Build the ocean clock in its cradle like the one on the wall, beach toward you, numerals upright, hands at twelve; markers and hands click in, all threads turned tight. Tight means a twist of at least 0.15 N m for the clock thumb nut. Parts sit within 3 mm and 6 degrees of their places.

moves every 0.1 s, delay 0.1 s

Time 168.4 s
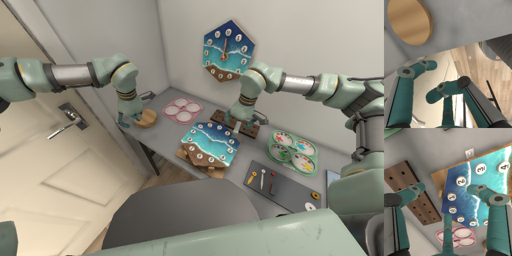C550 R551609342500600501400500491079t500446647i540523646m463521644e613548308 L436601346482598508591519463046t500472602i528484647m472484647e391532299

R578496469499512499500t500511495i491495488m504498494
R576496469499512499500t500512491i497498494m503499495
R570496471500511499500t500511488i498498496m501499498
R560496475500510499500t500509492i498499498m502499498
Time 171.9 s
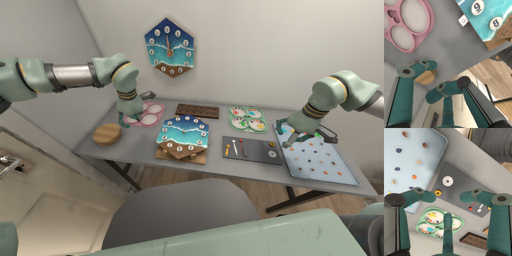C549 R595607326500600500401499515047t500468632i527516633m473516632e638550269 L436602346482598507591519463046t500472602i528484647m472484647e392533299

hold
hold
hold
hold
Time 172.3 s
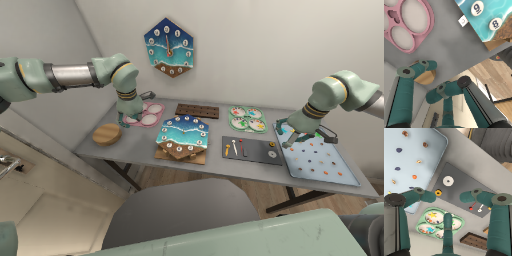C550 R595608325499600500401499515047t500468632i527516633m473516632e638550269 L436601346482598508591519463046t500471602i528484647m472484647e391532299

hold
R499505499
R499513499
R499527498
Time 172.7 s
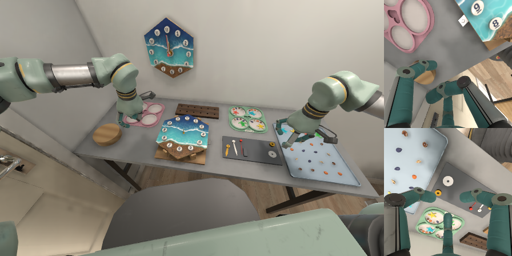C550 R595608325500600500401499515047t500468632i527516633m473516632e638550269 L436601346482598508591519463046t500471602i528484647m472484647e391532299

R499539498
R499549498
R499551498
R499543499
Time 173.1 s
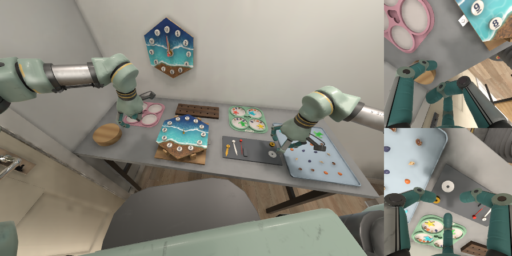C550 R595621325500600500401500515047t500468632i527516633m473516632e638552269 L436601346482598508591519463046t500472602i528484647m472484647e391532299

R499531499
R499517499
hold
R499502498
